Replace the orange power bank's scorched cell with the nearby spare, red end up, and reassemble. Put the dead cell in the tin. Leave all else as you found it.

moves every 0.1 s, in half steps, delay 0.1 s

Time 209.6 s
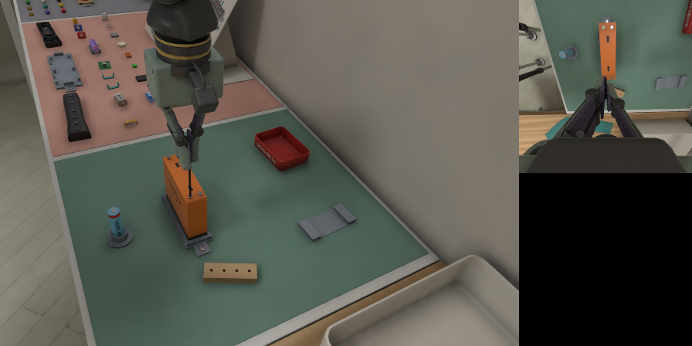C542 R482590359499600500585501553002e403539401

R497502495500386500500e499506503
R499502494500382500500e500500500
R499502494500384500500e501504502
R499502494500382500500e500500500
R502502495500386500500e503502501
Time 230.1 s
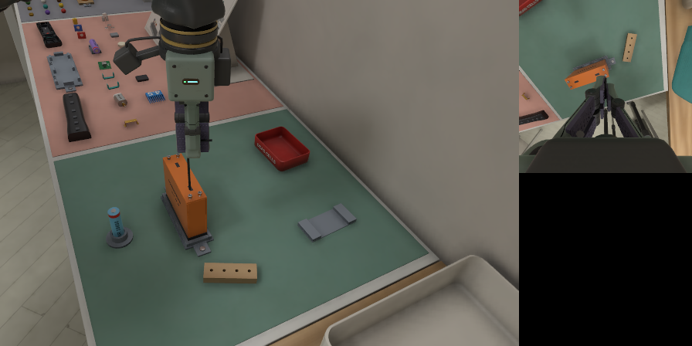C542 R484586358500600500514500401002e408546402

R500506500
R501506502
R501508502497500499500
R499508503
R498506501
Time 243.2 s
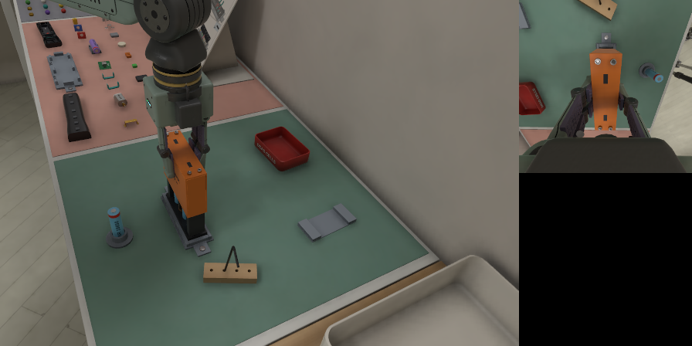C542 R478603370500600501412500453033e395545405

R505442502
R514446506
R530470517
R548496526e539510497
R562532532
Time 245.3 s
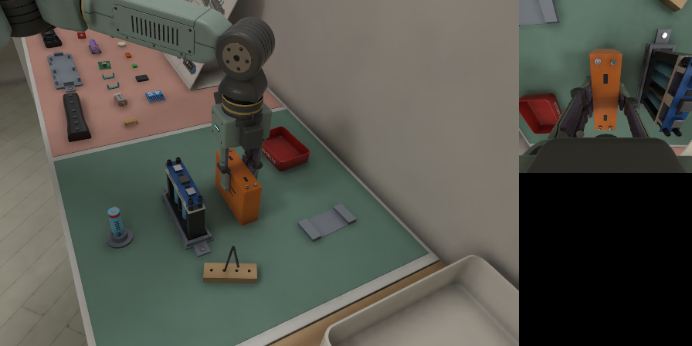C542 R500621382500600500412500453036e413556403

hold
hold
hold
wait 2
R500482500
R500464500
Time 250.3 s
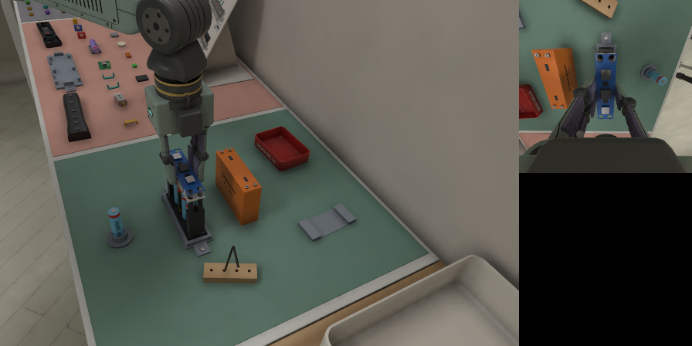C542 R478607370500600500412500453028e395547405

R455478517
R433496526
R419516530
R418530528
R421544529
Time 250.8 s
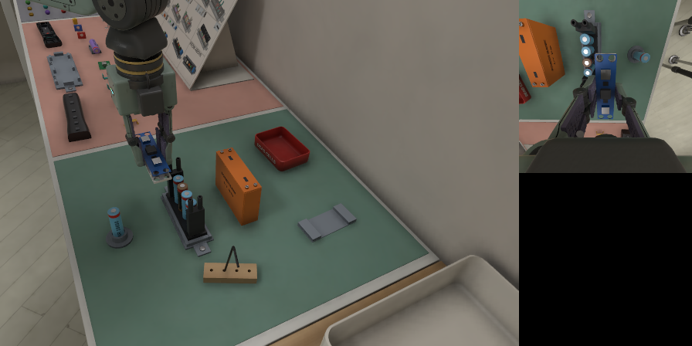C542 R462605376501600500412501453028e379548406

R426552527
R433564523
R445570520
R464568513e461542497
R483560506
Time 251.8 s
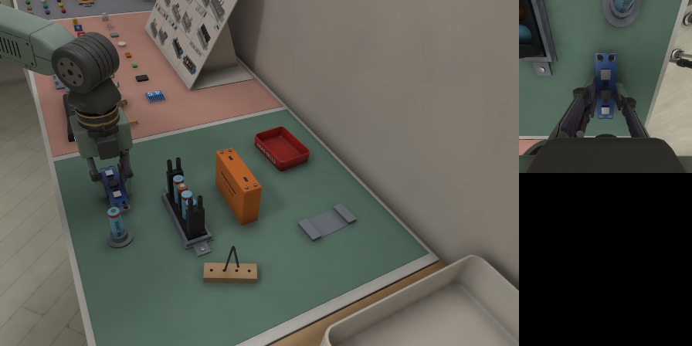C542 R443632382500600500412500453028e356563404

hold
hold
R500500500500500500512
hold
hold
hold
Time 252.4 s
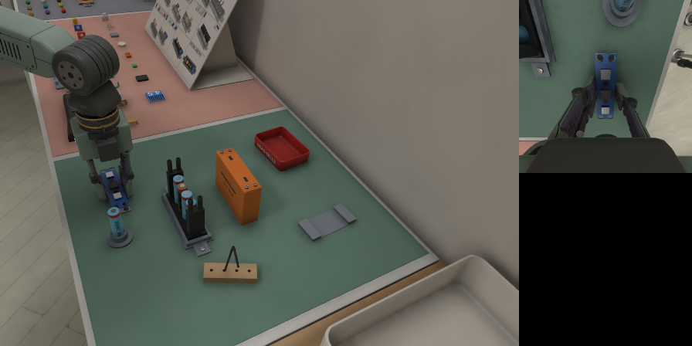C542 R443633382500600500412500453034e356564404

hold
hold
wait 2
R500480500
R502458499500500500488
R504440498
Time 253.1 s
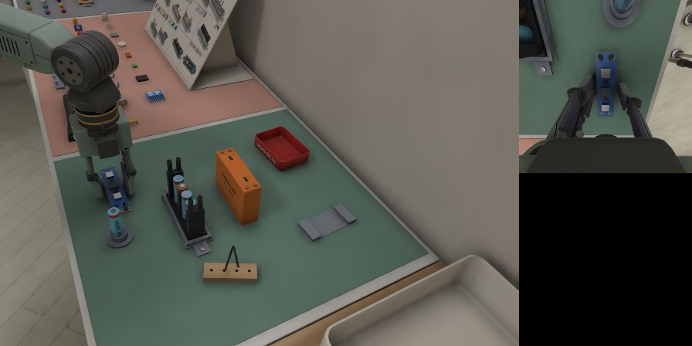C542 R443630382500600500412500453040e356563404

R512426497
R537414489
R566412479
R591424472
R602444468e617466508
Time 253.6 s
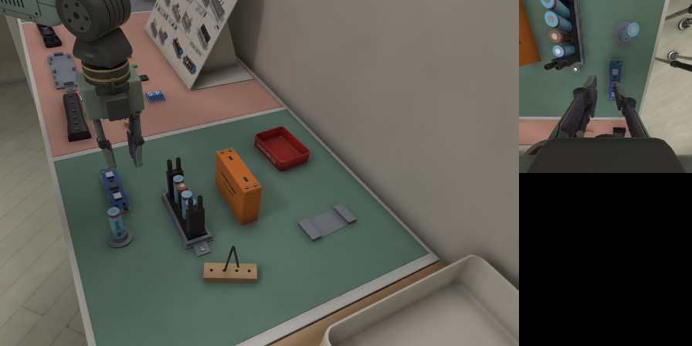C542 R453608379500600500412500453028e364552404

R599472470e611482504
R589492473e598492500
R562508481
R539514488
R520512495
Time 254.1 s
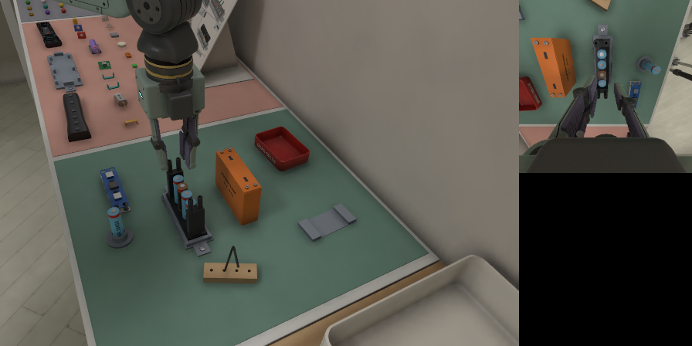C542 R475604373499600500412499453028e391546405

hold
hold
hold
hold
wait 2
R500518500
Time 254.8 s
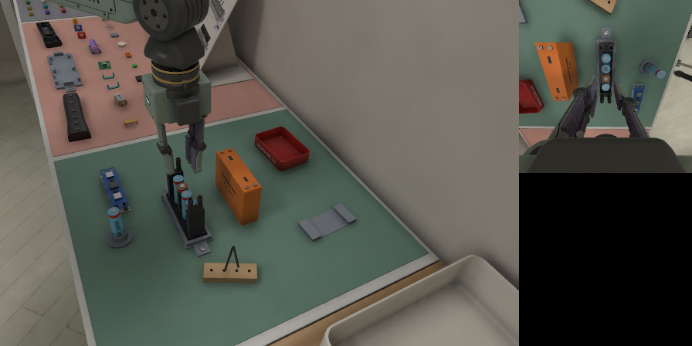C542 R477605372500600500412500453028e393547405

R499536498
R497546499
R498542501
R500536500
R500528500
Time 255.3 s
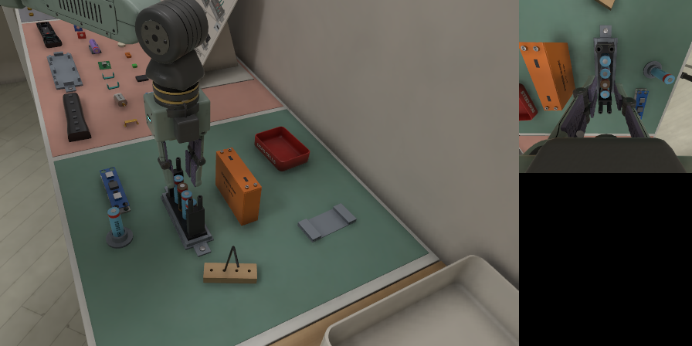C542 R477613372500600500412500453028e393551406

R500524500
R500520500
R500512500
hold
hold
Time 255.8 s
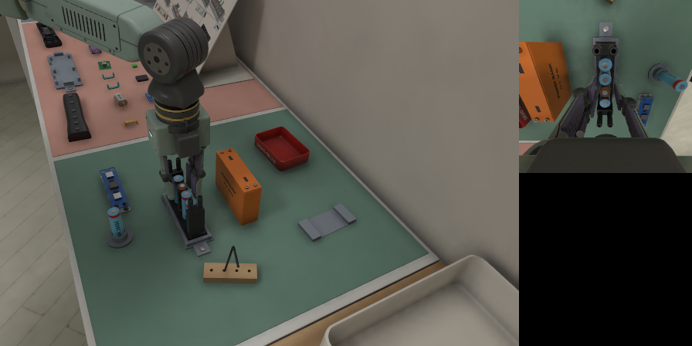C542 R477619372500600500412500453028e394553407

R500498500500500500486
hold
R500500500
hold
hold
hold
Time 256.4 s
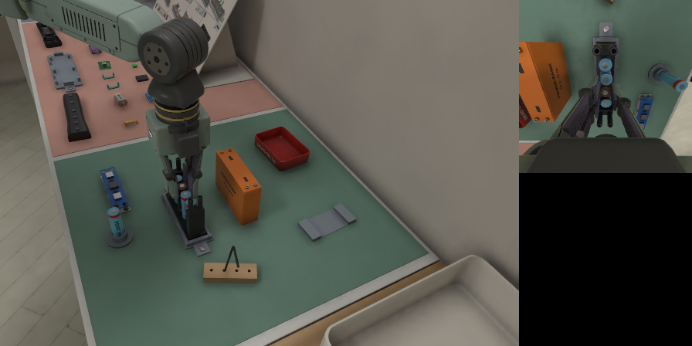C542 R477619372500600500412500453016e393553407

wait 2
R500490500
R500478500
R500458500
R500444500
R500436500
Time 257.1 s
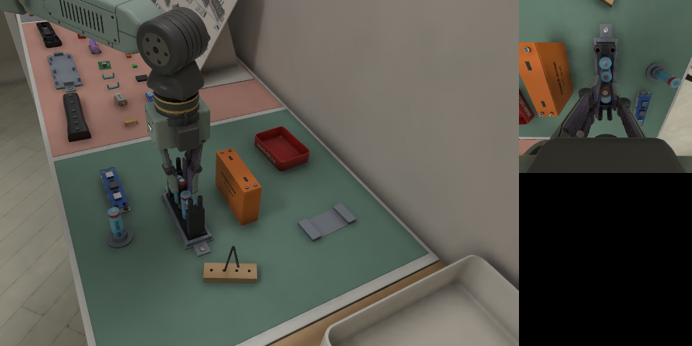C542 R477615372500600500412500453016e393551406

R501436502e499476494
R505436506505500502500e510468489
R513440514512498507500e529458482
R533452531525496515500e561450470
R555468549536496518500
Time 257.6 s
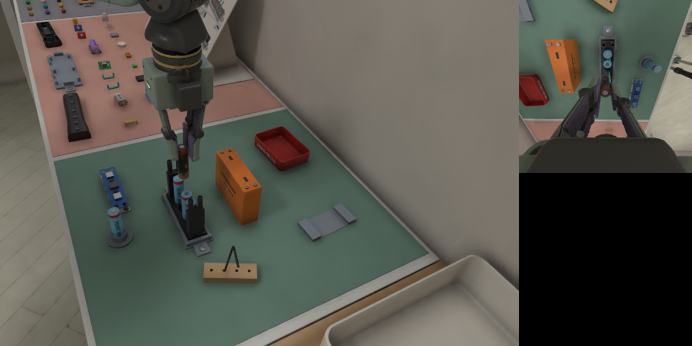C542 R478597374498600504412500453016e395542403

R571488564542496522500
R579504571543496526500
R583516575543496526500
R579524573542496522500
R579534573541498520500
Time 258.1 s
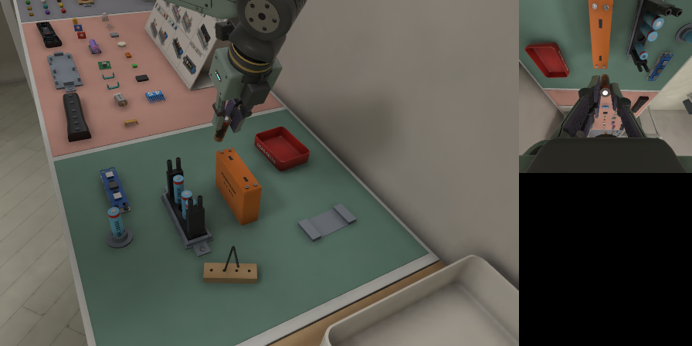C542 R496595390476590537414498449016e423534391

R579540571538498519500
R579546571536498518500
R574550566533498517500
R565550557527500514500
R557548548521500512500
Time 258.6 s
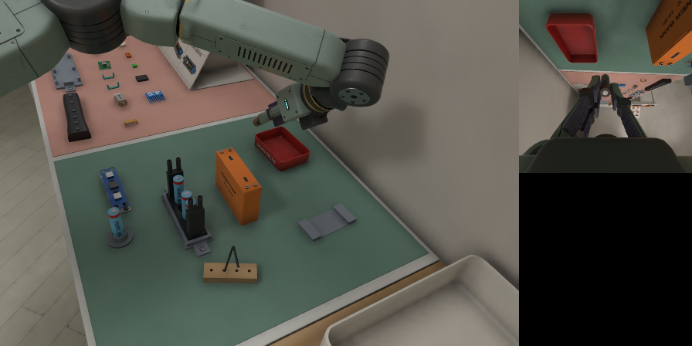C542 R516605409459568561416499445016e452549374

R540538536514502506500
R525528524510504502500
R511514514
R506506504503502501500
R503502501
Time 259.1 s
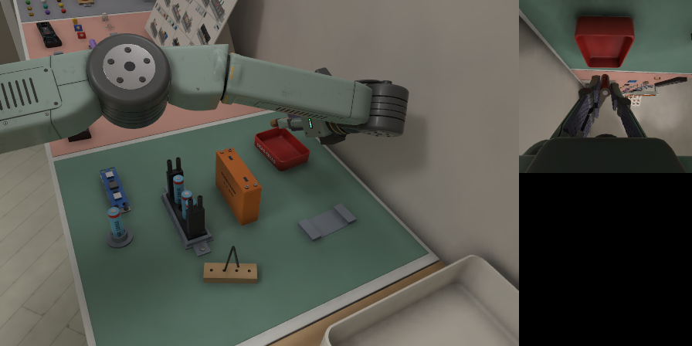C542 R526613417455558568417500445016e465566361

hold
hold
hold
hold
R500516500
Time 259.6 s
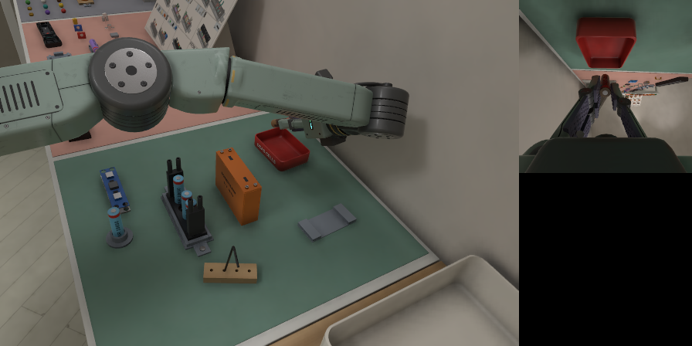C542 R526614417455557569416500445016e465566360

R501534502
R503544501
R502542499
R500532500
R500522500
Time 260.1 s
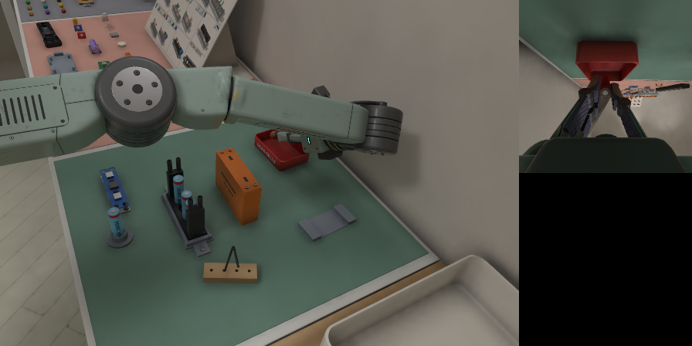C542 R526623417455557569416500445016e466571359

R500512500
hold
hold
hold
R500500500500500500515
hold
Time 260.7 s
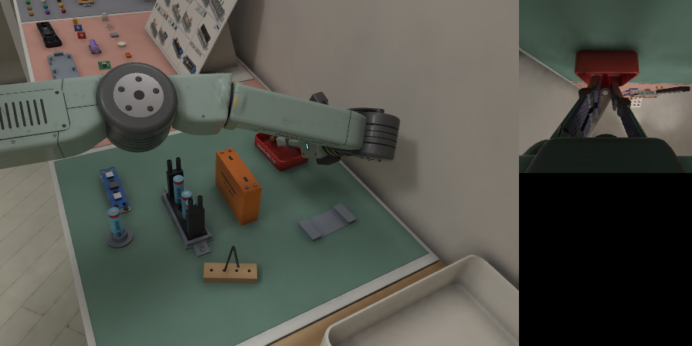C542 R526625417455557569416500445016e466573359

hold
hold
hold
hold
hold
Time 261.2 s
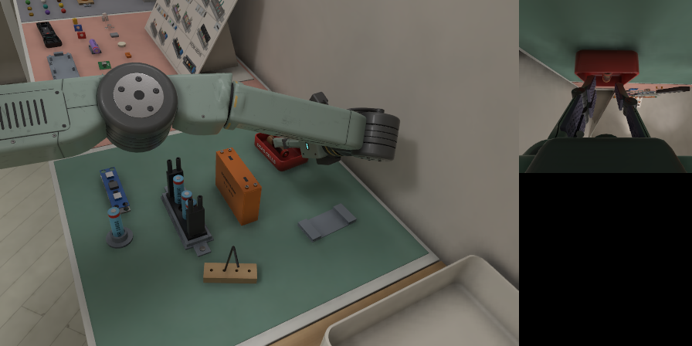C542 R526625417455557569416500445031e466573359

hold
R507490488
R515478475500500500514
R517472472499500498500
R508470476496500497500
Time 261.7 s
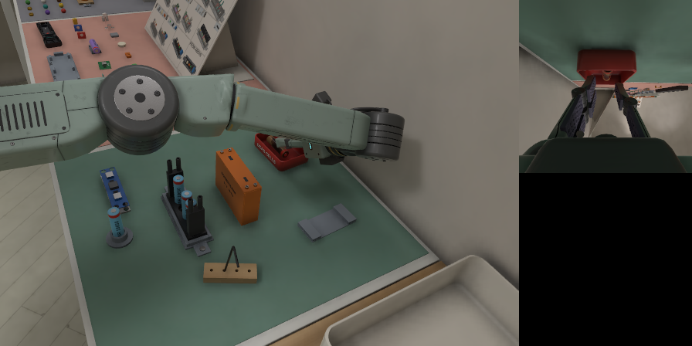C542 R528623415455557569416500445033e467573356

R495464471490500494500
R482456467485500492500
R468456462481502489500
R451462455478502486500
R435464447475502485500
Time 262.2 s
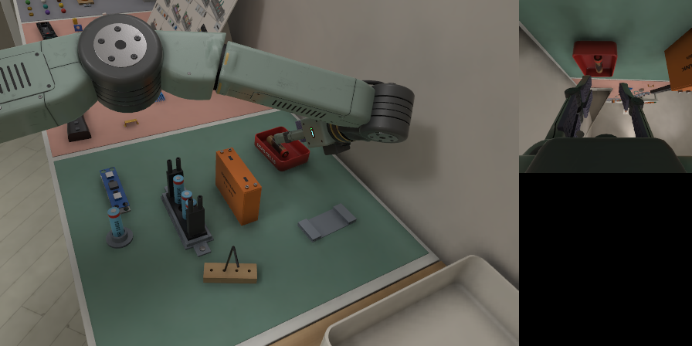C542 R526613406460566563416500446045e461559366

R420468441472502483500
R409472435467502483500
R399478433465502483500
R397482434465500483500
R395488433465500483500e379484563
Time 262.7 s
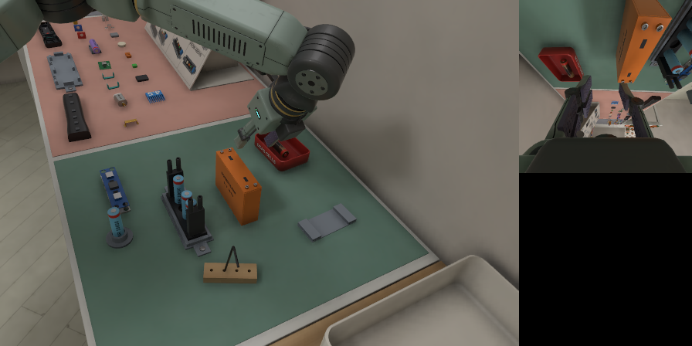C542 R504605390474585545414501450045e434540388

R395494433467502483500e380498556
R395498433468502484500
R395500435469502486500
R395506435470502488500
R396510437472502489500e387534528
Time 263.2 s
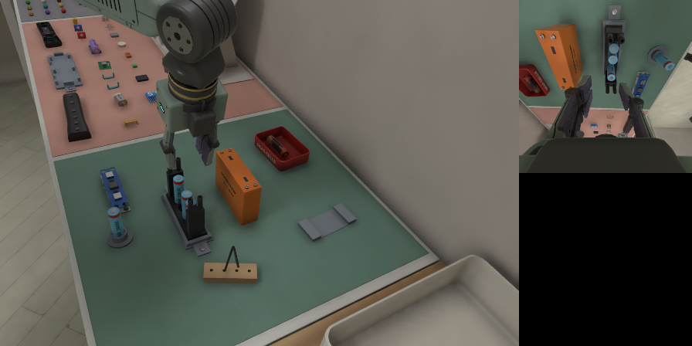C542 R477603373491597520412502452045e402538401

R408514442475502490500
R425516450481500493500
R443516461487500495500
R460512473490500498500
R480508485
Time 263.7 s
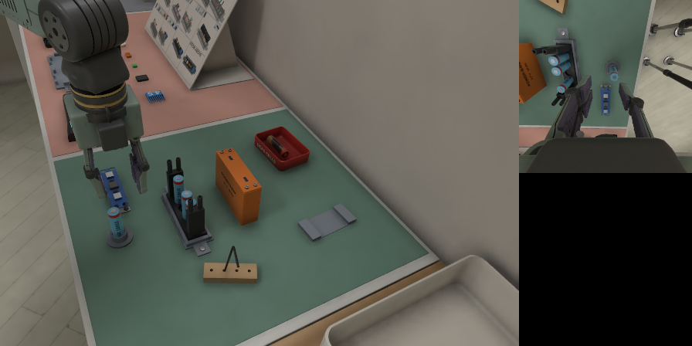C542 R454607358500600503412501453045e378546405

R493504495
hold
hold
hold
R500516500500500500486
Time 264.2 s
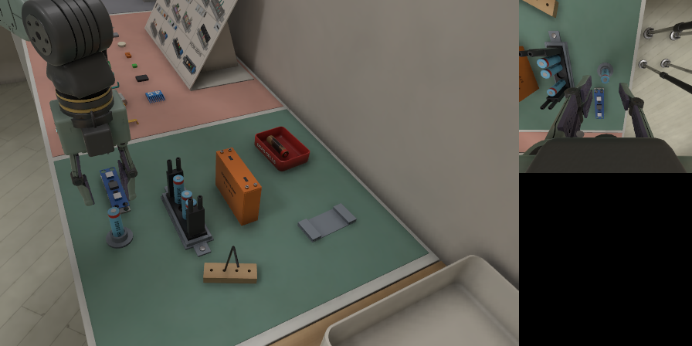C542 R452608356500600500412500453045e376547405

R500532500
R502536499
R502534499
R499528498e503522507
R498524501e501520506
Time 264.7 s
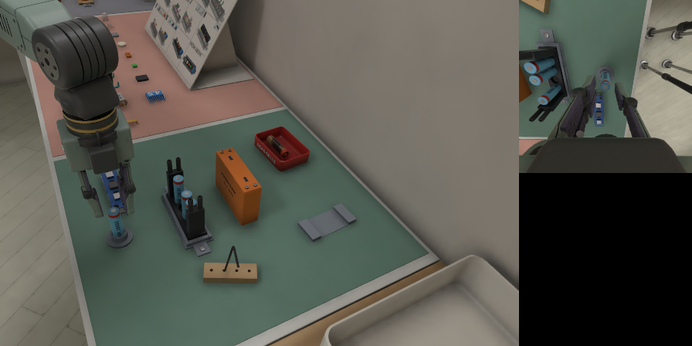C542 R452616356500600500412500453031e377549406

R500522500e500510504
R500518500
R500510500
R500504500
hold
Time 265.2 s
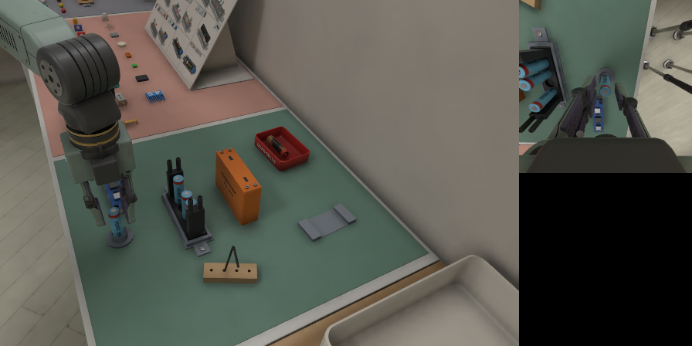C542 R452620356500600500412500453031e377553407

R500500500500500500483
hold
hold
hold
hold
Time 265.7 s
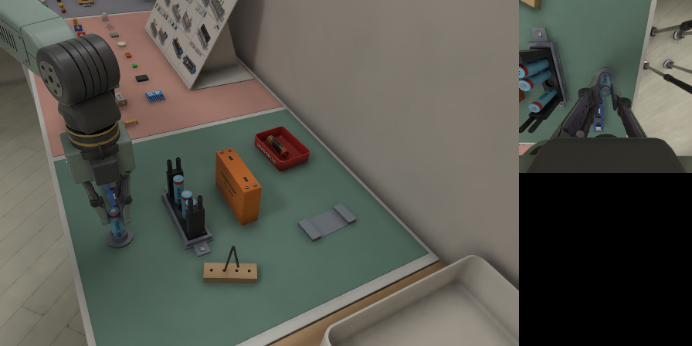C542 R452620356500600500412500453016e377553407

hold
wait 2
R500490500
R500480500
R503464501
R510450506498500501500
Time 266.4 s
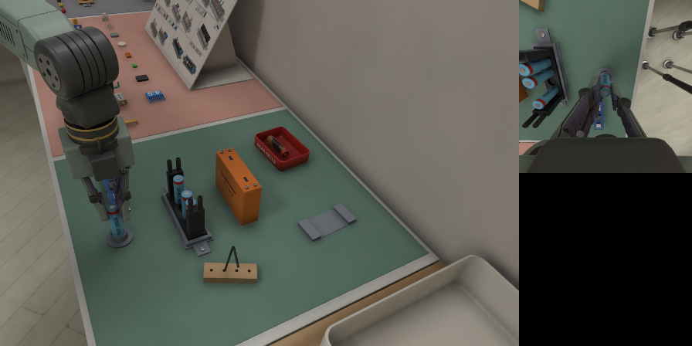C542 R452617356500600500412500453016e377552407

R526436516
R543428526499500503500
R557430535
R566436541499500503500e547482495
R567448543499500503500
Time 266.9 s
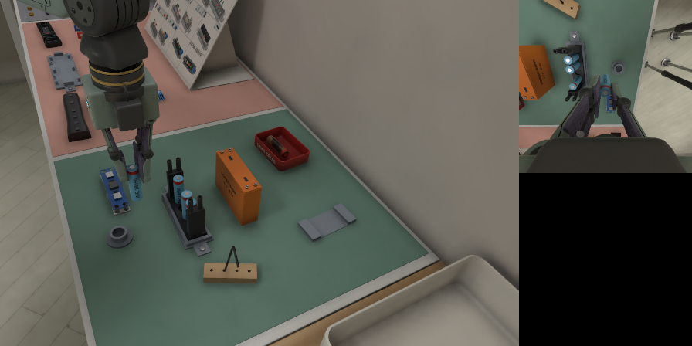C542 R462599363498600499412498453016e382544405

R566462541499500503500
R557482535
R542504527500500500500
R526524516500500500500
R510538506
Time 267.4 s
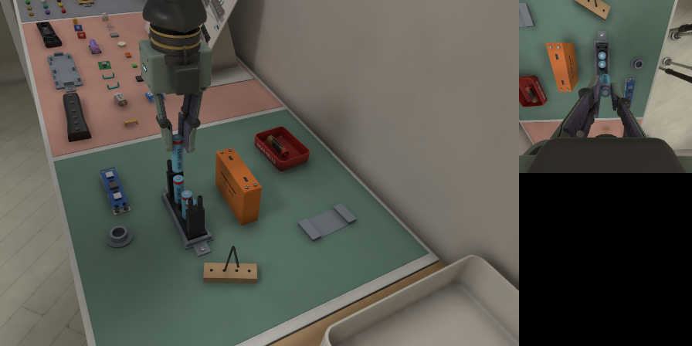C542 R477594372496600498412496453016e394543404

R503538501
R500530500
R500518500
hold
hold
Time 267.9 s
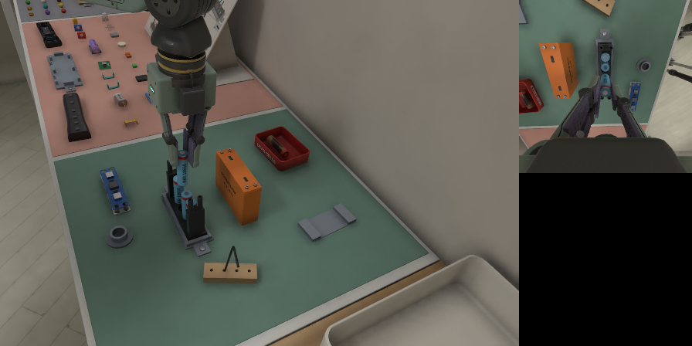C542 R477602372496600498412496453016e395546405

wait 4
R500508500501500502500
R500518500
R500528500501500502500
R500534500
R500540500e503526507
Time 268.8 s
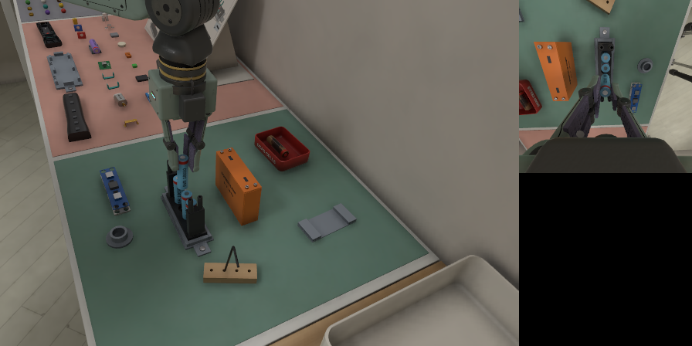C542 R477605373495600499412495453016e396547405

R500542500
R500538500
R499530498
R497520499502500495500
R496510497505500491500
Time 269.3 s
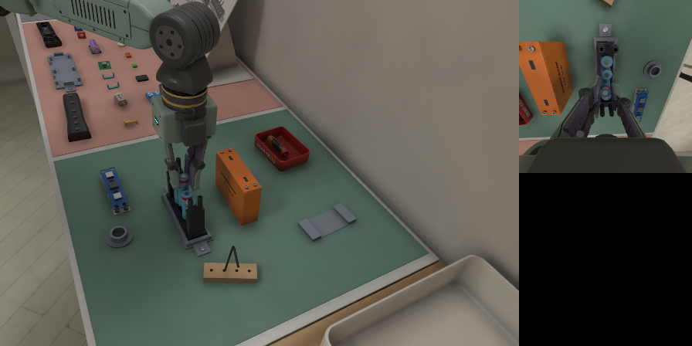C542 R477615372495600499412495453016e396553406

R496504497
R499500498
hold
hold
hold
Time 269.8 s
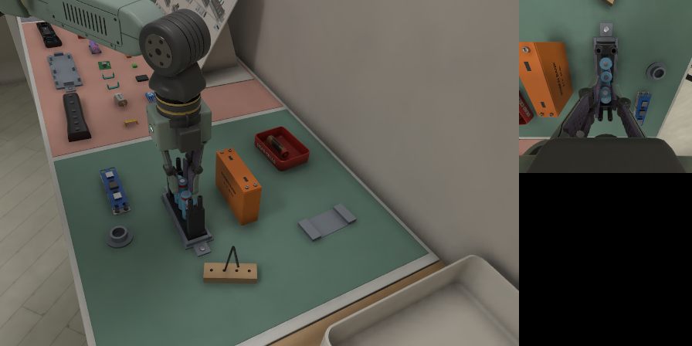C542 R477617372499600501412499453016e394553407

R501500502499500503500
hold
R500502500
R500508500
R500512500
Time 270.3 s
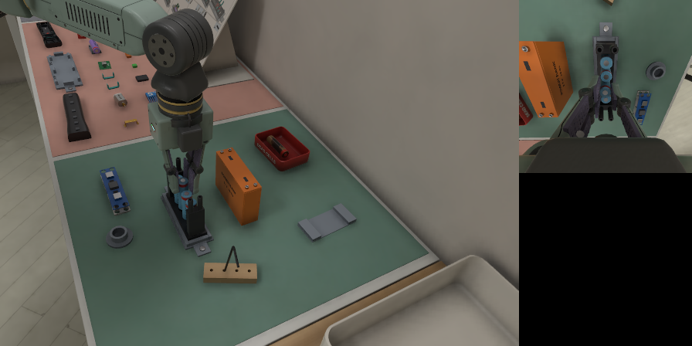C542 R477617372498600500412498453016e395553407

R500512500
R500510500
R500506500
hold
hold
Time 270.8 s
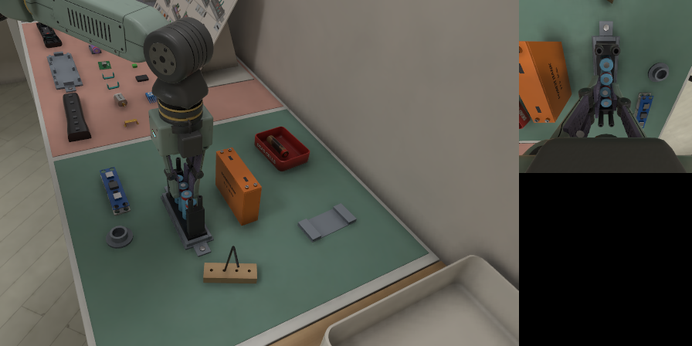C542 R477619372498600500412498453016e395554407

R500500500500500500510
hold
hold
hold
hold
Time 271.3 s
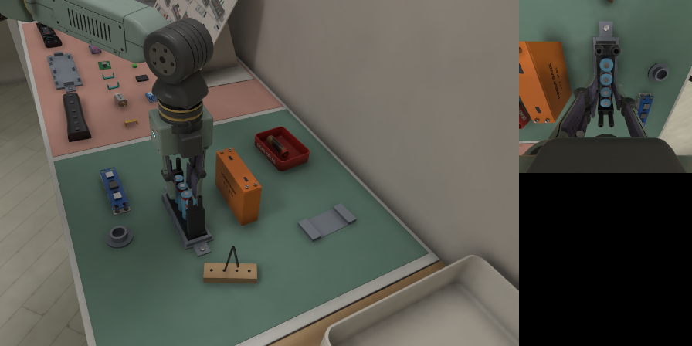C542 R477619372498600500412498453026e395554407

hold
R500480500
R500458500500500500519
R500442500
R498438501
R481444507
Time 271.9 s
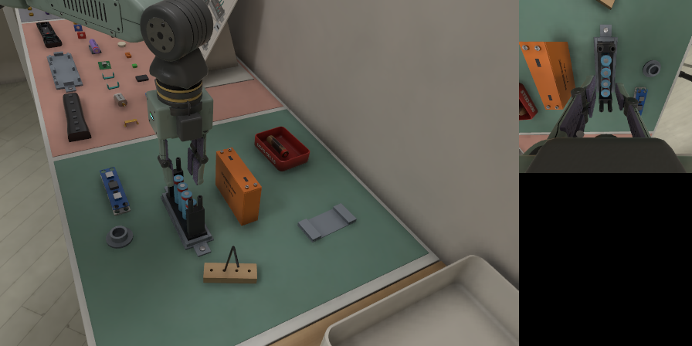C542 R477610372498600500412498453037e395550406

R458454514
R425482523499500498500e415504503
R401510530e386520504
R398544532499500498500e380536500
R403570529e391548495
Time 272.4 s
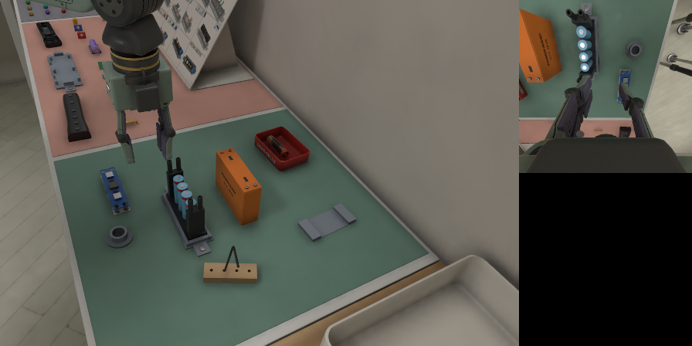C542 R459605378499600500412500453045e378548406

R424582521500500500500
R445578515
R468560511
R483540506
R492520502
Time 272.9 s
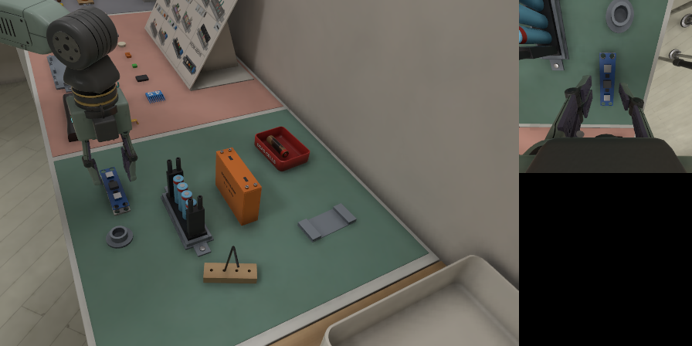C542 R444623382500600500412500453045e356560404

hold
R500500500
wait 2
R500512500
R500524500
R500526500
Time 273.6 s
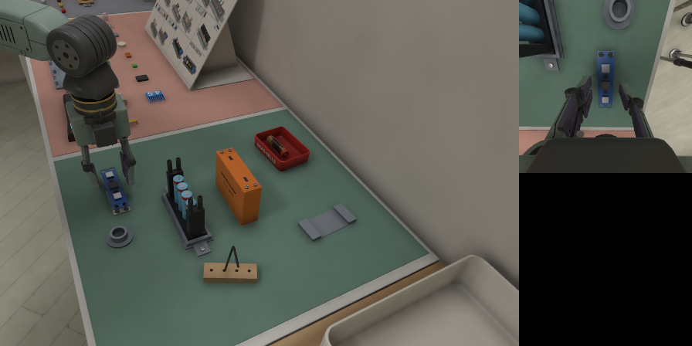C542 R443626382500600500412500453045e355561404

R500524500
R500520500
R500518500
hold
hold
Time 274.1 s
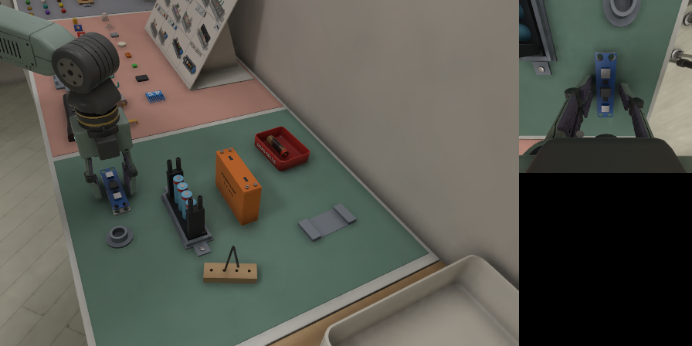C542 R443632382500600500412500453045e356564404

hold
R500500500500500500476
hold
hold
hold
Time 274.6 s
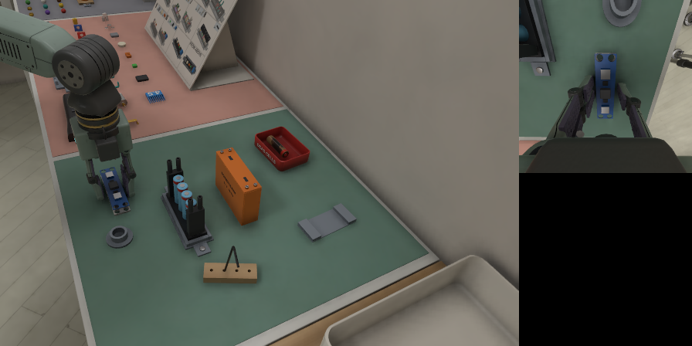C542 R443632382500600500412500453035e356564404

hold
hold
hold
hold
R500500500500500500504
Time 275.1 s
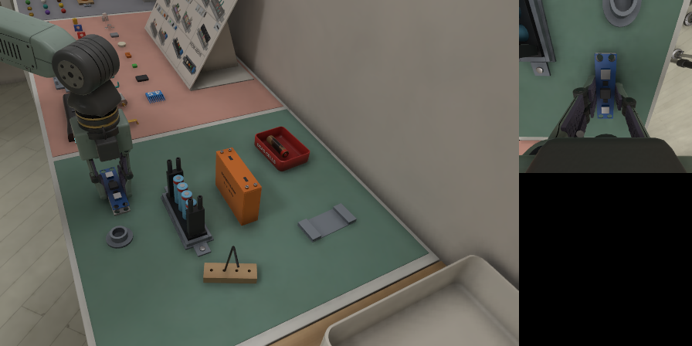C542 R443632382500600500412500453028e356564404

hold
hold
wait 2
R500486500
R503470501
R510454497
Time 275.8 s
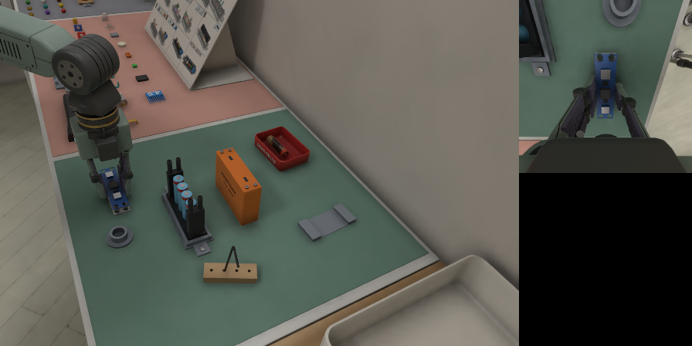C542 R443631382500600500412500453028e356564404

R521442492
R538430486e542474509
R555422480e561466511
R566424475
R572428474
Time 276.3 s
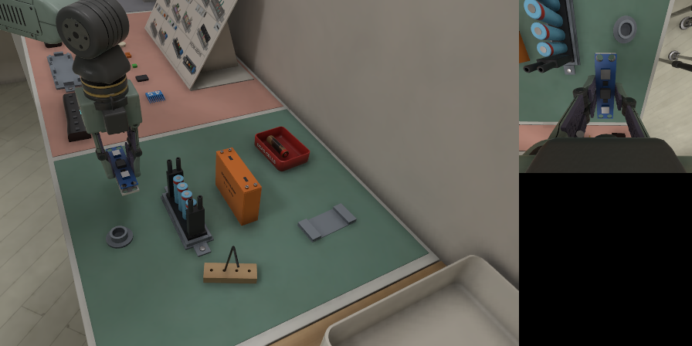C542 R451615380500600500412500453028e364556405

R579436471
R581446470
R576464472
R566484475
R545514483
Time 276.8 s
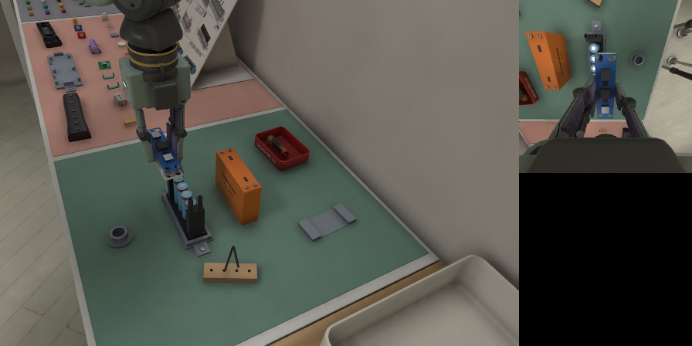C542 R471599372499600500412499453028e388545405

R525534492
R510536497
R502528499
R500516500
hold
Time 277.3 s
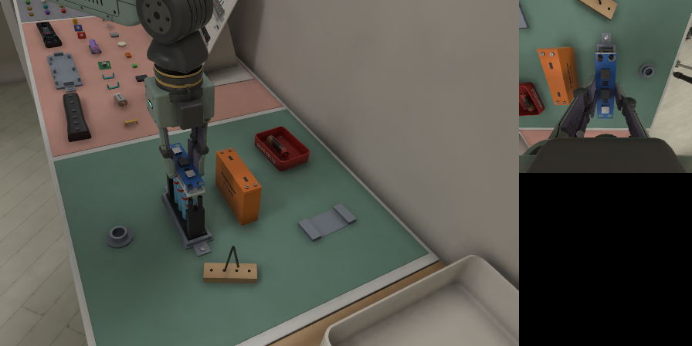C542 R478605370500600500412500453028e395547405

hold
hold
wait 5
R498502501499500498500
R498504501497500499500
R498504501
